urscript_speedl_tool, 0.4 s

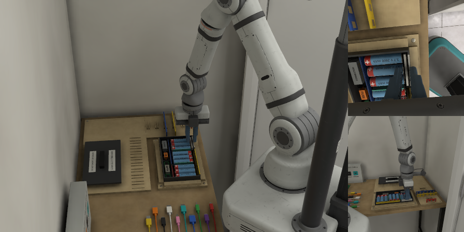R 63 1059 1412, 0 100 0, 100 0 9, 13. Base. Camera 1102, 0 56 83, 100 0 0

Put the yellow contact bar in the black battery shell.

speedl(in_tool([0.098, -0.038, -0.034, 0.00, 0.00, 0.00]), a=5)
rq_move(226)
set_base([0.000, 0.000, 0.000])
